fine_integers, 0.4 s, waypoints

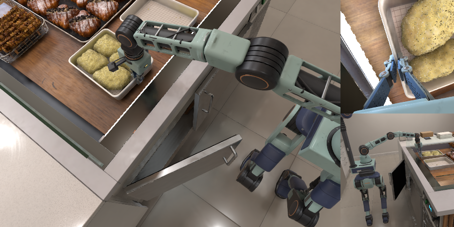R 167 -728 838, 0 -17 -98, -7 -98 17, 5. Camera 458 -299 1577, -30 -29 -91, -58 81 -7
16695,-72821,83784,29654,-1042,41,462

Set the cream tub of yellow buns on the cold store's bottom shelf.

16787,-73219,87884,28958,-1016,25,0
